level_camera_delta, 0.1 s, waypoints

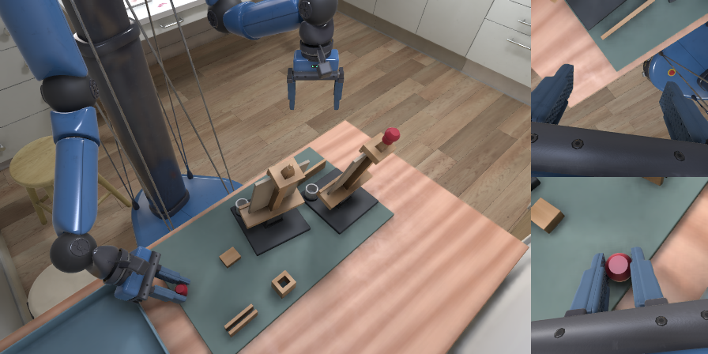R -181 711 263, 74 67 -7, -9 0 -100, 27. L 117 522 648, 7 99 -9, -99 8 10, 94. Base. Camera 1542, 0 78 63, 100 0 0

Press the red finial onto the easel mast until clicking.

R511439505500499500473 L500500500500500500500 B500500500
